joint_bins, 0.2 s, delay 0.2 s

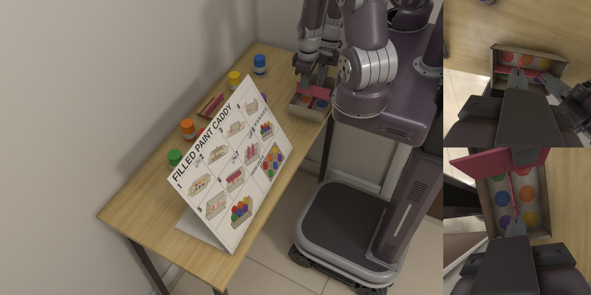R joints 11 8 93 76 66 26 -171, 271 -140 44, -4 42 -91, 100 8 -1, 2. L joints -45 29 42 98 0 11 49, 292 -45 97, 1 -1 -100, 8 -100 1, 2. Torso joints 778. Base. Camera -81 922 969, 41 -51 -75, -84 -53 -10

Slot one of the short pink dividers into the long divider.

128 128 128 128 128 128 128 0 128 131 129 126 128 126 128 0 128 128 128 128
